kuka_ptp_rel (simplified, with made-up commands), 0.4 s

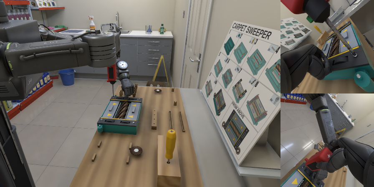R joints 93 -8 -88 81 87 -55 7, 412 249 262, 2 0 -100, 13 99 1, 35, tips 21 13 104, 17 62 105, 4 60 104, -9 36 47, -18 35 43. L joints 59 61 -86 84 143 -48 -95, 483 226 59, 6 -33 -94, -16 93 -34, 0, tips 14 -35 89, 16 -44 92, 6 -36 59, -9 -34 52, -18 -33 47. Torso joints 813. Base. Camera 397 -694 548, 16 88 -44, 99 -17 1

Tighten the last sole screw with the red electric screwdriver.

R: PTP_REL {A1 -1.17, A2 -0.77, A3 1.84, A4 -3.32, A5 5.37, A6 -1.90, A7 -11.85}
R: GRIP(18.8)
R: SET_thumb({thumb_x -2.7, thumb_y -1.0, thumb_z 1.7})
R: SET_index({index_x 0.4, index_y -1.5, index_z -0.7})
L: PTP_REL {A1 -0.06, A2 0.03, A3 -0.02, A4 0.09, A5 -0.02, A6 0.11, A7 -0.03}
L: GRIP(0.4)
